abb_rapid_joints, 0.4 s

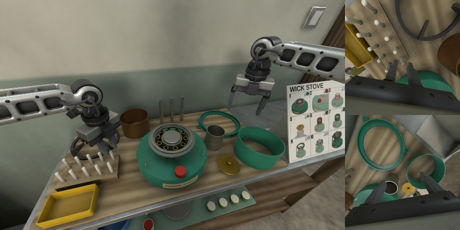R joints 107 55 -101 79 -81 94 -120, 502 -356 183, 0 0 -100, -59 -81 0, 90. L joints 95 37 -99 97 -86 84 -68, 461 150 99, 0 0 -100, 80 -60 0, 26. Torso joints 382. Base. Camera 127 -15 452, 81 -14 -58, -17 -99 0
T_ROB_R: MoveAbsJ [106.8,54.6,-101.1,79.1,-81.2,94.3,-120.1], vmax, fine, tool0;
T_ROB_R: g_MoveTo 90.0;
T_ROB_L: MoveAbsJ [95.3,37.2,-98.7,97.0,-86.4,84.2,-67.7], vmax, fine, tool0;
T_ROB_L: g_MoveTo 26.0;
Set_torso [382.3];
Set_base [0.0,0.0,0.0];

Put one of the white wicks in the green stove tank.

T_ROB_L: MoveAbsJ [93.9,37.2,-99.4,97.0,-87.7,82.8,-67.5], vmax, fine, tool0;
Set_base [-0.1,0.0,0.0];
